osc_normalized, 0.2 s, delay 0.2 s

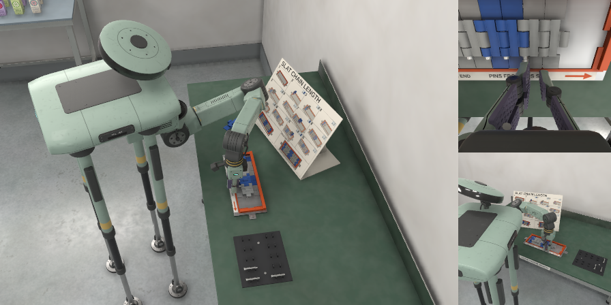R 342 -317 914, -1 1 -100, -30 -95 0, 14. Base. Camera -172 -1364 2349, 29 62 -73, 90 -43 -1

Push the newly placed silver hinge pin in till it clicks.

[0.000, 0.000, 0.000, 0.000, 0.000, 0.000, 0.77, 0.000, 0.000, 0.000]
